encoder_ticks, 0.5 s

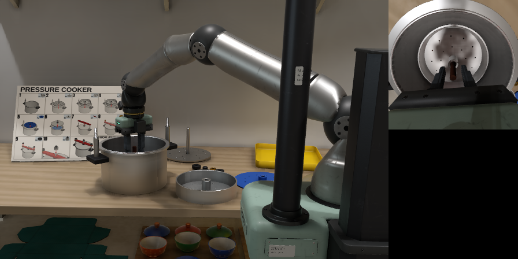R joints -59 62 -19 58 19 63 1, 480 523 103, 0 0 -100, 64 -77 0, 36. Torso joints 580. Base. Camera -830 323 498, 97 1 -23, 1 -100 2
1380,2751,1834,2708,2260,2765,2058,36,580,0,0,2048

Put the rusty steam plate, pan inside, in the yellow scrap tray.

1379,2737,1833,2709,2257,2776,2059,0,580,0,0,2048
